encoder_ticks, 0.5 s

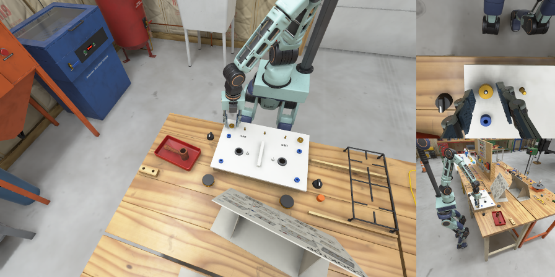R joints -22 20 -56 130 26 41 112, 339 -164 951, 0 0 -100, -27 96 0, 40. Torso joints 370. Base. Camera 940 -48 1717, -52 -22 -82, -29 95 -6
1800,2281,1412,3529,2345,2518,3322,40,370,0,0,2048

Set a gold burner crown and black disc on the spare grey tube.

1883,2299,1522,3381,2287,2608,2999,72,370,0,0,2048
